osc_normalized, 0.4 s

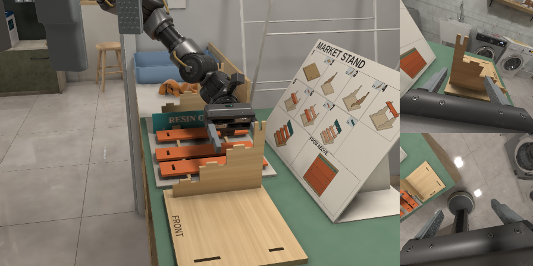R 480 -219 420, 0 0 -100, 0 -100 0, 110. L 566 248 98, 32 -90 -28, -94 -35 4, 85. Camera 593 -494 473, -14 90 -42, 99 15 0

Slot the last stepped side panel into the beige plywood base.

[0.000, 0.000, 0.000, 0.000, 0.000, 0.000, -1.00, -0.050, 0.122, 0.030, 0.153, 0.381, 0.131, -0.48]
